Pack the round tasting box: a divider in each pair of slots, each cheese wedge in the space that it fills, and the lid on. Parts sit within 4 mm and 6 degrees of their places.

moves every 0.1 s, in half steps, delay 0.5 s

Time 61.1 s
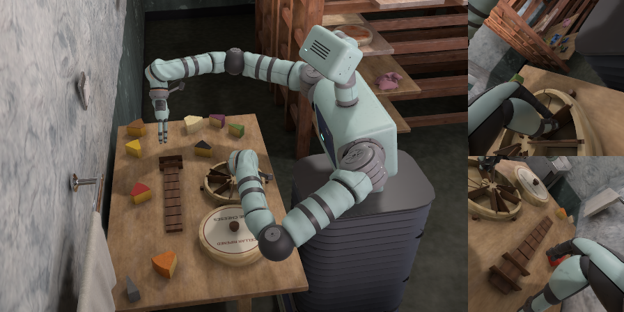C539 R433739578495600503508503400081t513490603i518589604m503590605e495701633 L507763540501600509486510401000t513468605i514457606m505463554e520730444

R503496499500500500500
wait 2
Ri499500500m500492500
Ri497500500m500471494
Ri496500500m501453476
Ri496500500m502457464
Rm502476467
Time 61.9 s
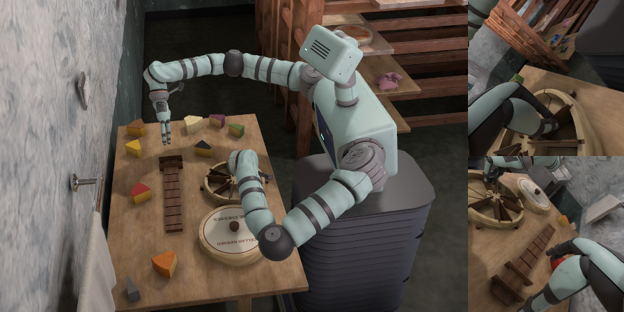C539 R435740576500600500512500401081t513490603i518589604m503590605e494702631 L507763540501600510486510401000t513468605i514457606m505463554e520730444

hold
Rm500498492
Rm500499495
Rt500503501i500496501 Lt502494498i501504499
Rt500509501i500490501m500500498 L502498501t500499500i500501500
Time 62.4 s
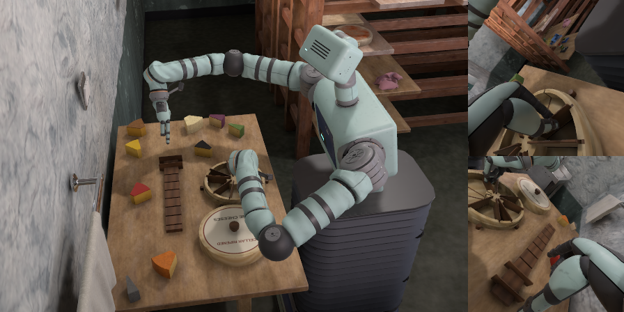C539 R435740576500600500512500401062t513490603i514589604m505540578e494702631 L507763540501600510486510401000t513468605i514457606m505463554e520730444

R504498500t500511501i500488501 L502500501t500501500i500499500
R506498500t500512500i500491499e499512497 Lt500501500i500499500
R508496501t500511500i500492499e497514497 Lt500502499i499498500
Rt500512500i500490500 L501496498t500502500i499496501
R507498498t500513500i500487500 L501486496500498500500t500506499i498489500m500500502
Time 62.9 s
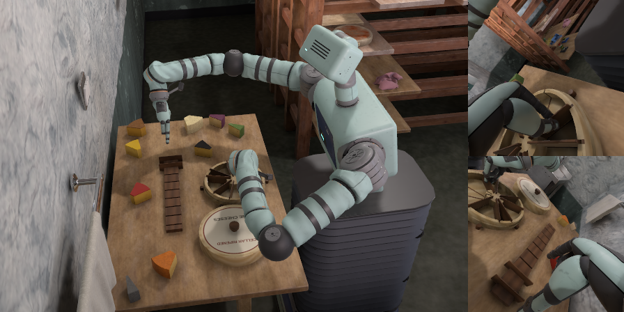C539 R435740576500600500512500401057t513491604i513584605m505536563e495702631 L507763540501600510486510401000t513468605i514457606m505463554e520730444

R507504498t500511500i500488500 L502466490500496500500t500506500i498486500m500501504
R506512500t500510500i500488500 L500446474499488502500t500503500i499492499m500500505
R508532501499498497500t500508500i500495500 L494426439497472501500i500497499m500500502
R509550499t500509500i500495500 L491412408498458499500t500499500i500501500m500500502
R507558498500500500500t500504499i500493499m500500499 L489408386498448499500m500500502
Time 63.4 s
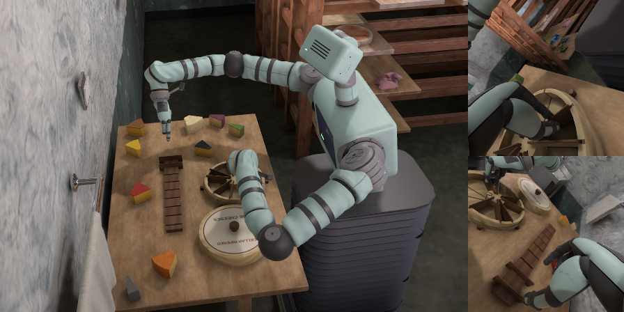C539 R436740577500600500512500401031t513509605i513568605m505536563e495703632 L507763540501600509486510401000t513471605i514455606m505463554e520730444

R505562498t499500500i500499500 L488412373496442499500t500499500i500501500
R504562500t500501499i500498499 L487424370496440499500m500500502
R504558501t501512497i502489496m500500499 L486440372497440497500
R504542501t500502500i499500500m500500501 L486466372497438497500
R502526501t500504499i500496499m500501500 L485486369495438496500m500500501
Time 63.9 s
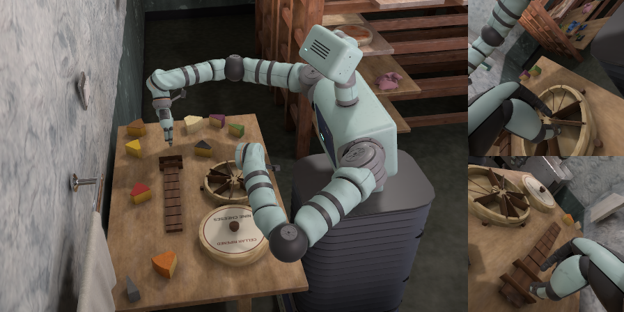C539 R437749577501600500513499401011t513523605i513555606m505536563e495708632 L504745524499600508512509401007t512475605i513446605m505463559e525716431

Rt499495501i498506502m500500501 L485494369495440496500
R502500501t499497501i499504501 L485498369496440499500
L485498369496438499500
Rt500499501 L487498370497438497500
L486498374497440497500
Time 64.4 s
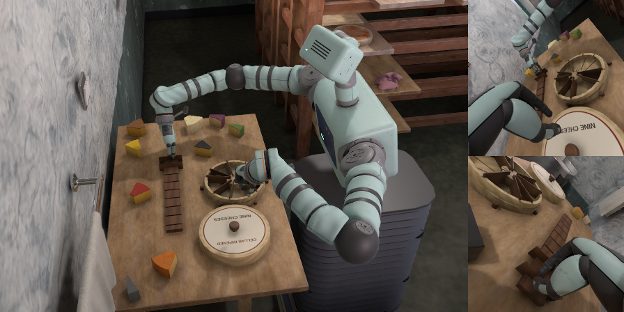C539 R437765577501600500513500401001t513529603i514548604m505536562e496717632 L500730489497600505564506424006t513474605i513447605m505463561e558694412

L487498387497448497500
L492498417497462497500
L497500449498476499500
L499498476498488499500
hold
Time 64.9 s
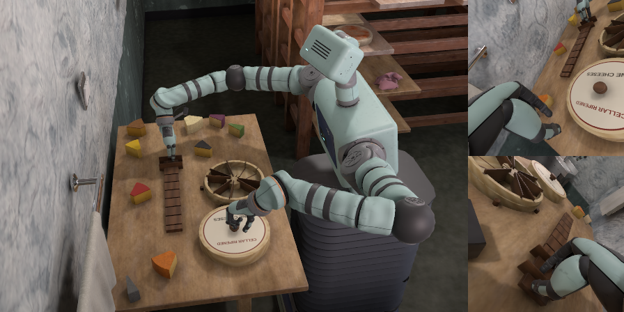C539 R437766577501600500513500401007t512525605i513553605m505536563e496717632 L496730453498600501596502471006t513474605i513447605m505463562e583679413

hold
hold
hold
L503498503
L502498505
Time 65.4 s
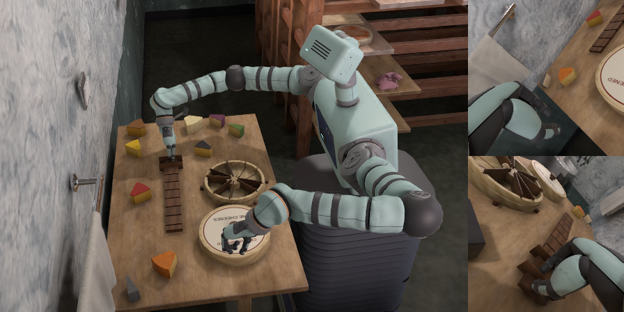C539 R437766577501600500513500401007t512525605i513553605m505536563e496717632 L493730437500600500600500496006t513474605i513447605m505463562e587676414

R503498503
hold
hold
R502496501t500502500i500499500
Rt500506500i500496500
hold
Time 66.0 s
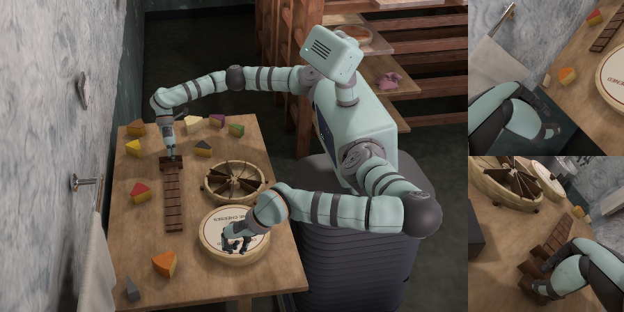C539 R437766577501600500513500401007t512525605i513553605m505536563e496717632 L493730438500600500600500496006t513474605i513447605m505463562e587677414

Rt500506500i500496500
Rt500506500i500495500
Rt500505500
Rt500505500i501495500
R504486500t500503499i500498499
R509470499500498500500t501507497i501493497m500500498
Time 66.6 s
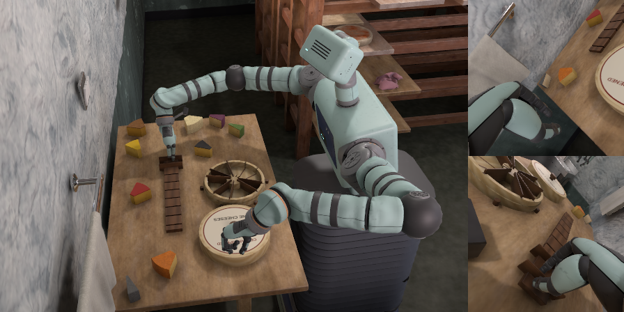C539 R437766577501600500513500401000t513530605i513549605m505536563e496717632 L493730438500600500600500496006t513474605i513447605m505463562e587677414

R530452495500488500500m500500497
R558438484500476500500t501508498i502492498e506466522
R587446476500462500500i501493498m500500497
R611470471498452499500m500500497
R621488466498448499500t501508497
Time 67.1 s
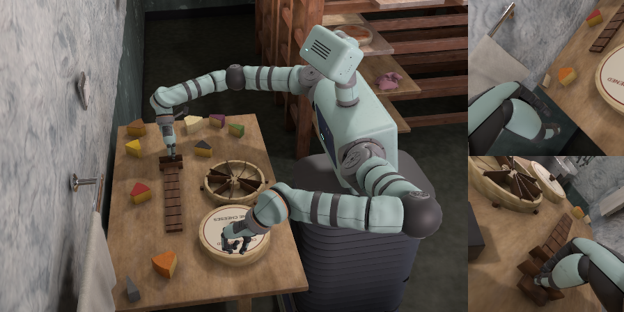C539 R437764577501600500513500401000t513534605i513547606m505536563e496717632 L493730438500600500600500496006t513474605i513447605m505463562e587677414

R624494463499444497500m500500497
R624498463499444497500
R624498463499446497500
R616498468499450497500e491502484
R601500473500456496500
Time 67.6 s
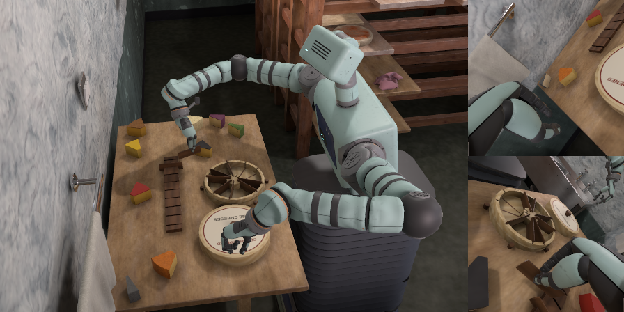C539 R459753570500600500543500410000t513535605i514546606m505537558e499711639 L493730438500600500600500496006t513474605i513447605m505463562e587677414

R572506481500468496500
R540510490499482497500
R517506496
R506502500499498497500
hold
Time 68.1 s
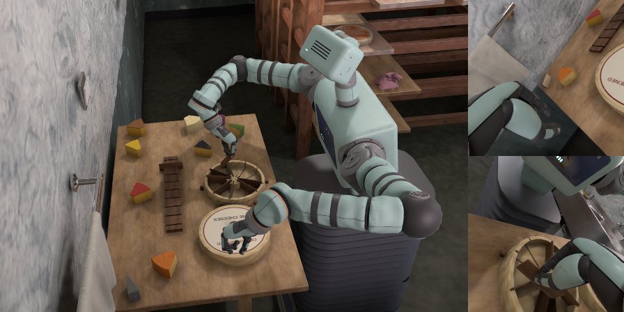C539 R491753561500600500581500441000t513535605i514546606m505537556e499712639 L493730437500600500600500496006t513474605i513447605m505463562e587677414

hold
R504500501499498504500
R504506500497498507500
R504508500498498506500
R504508501
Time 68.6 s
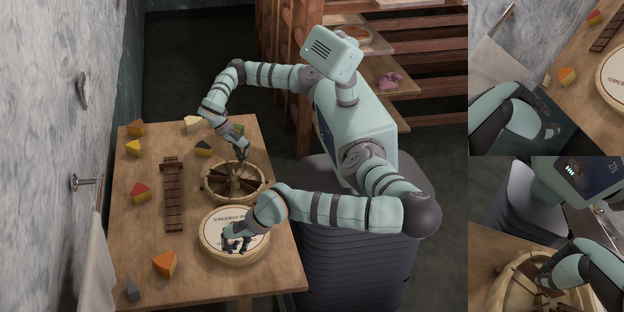C539 R498755558502600499587498451000t513535605i514546606m505537556e498714636 L493730437500600500600500496006t513474605i513447605m505463562e587677414

R504508501
R504506500
R504504501
R501502503
R499502502498500499500
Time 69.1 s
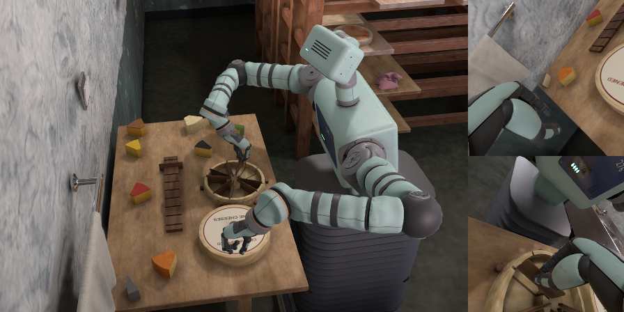C539 R499756558499600498588500453000t513535605i514546606m505537556e498715637 L493730437500600500600500496006t513474605i513447605m505463562e587677414

R499504502497500497500
hold
hold
hold
R501506503498500493500
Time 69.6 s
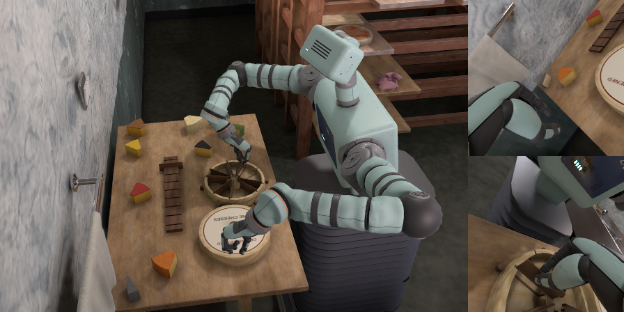C539 R499759558499600498588500453000t513535605i514546606m505537556e498716637 L493730437500600500600500496006t513474605i513447605m505463562e587677414

R499514504496500488500
R499518504497500492500
R501516503
R502508501
R502500501
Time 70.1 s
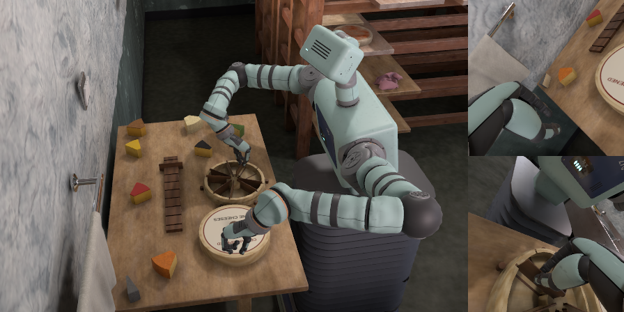C539 R499759558501600497588497453000t513535605i514546606m505537556e499717637 L493730437500600500600500496006t513474605i513447605m505463562e587677414

hold
hold
Rt501504499i501496499
R502500501t499500500i500499500
Rt500499500i500501500
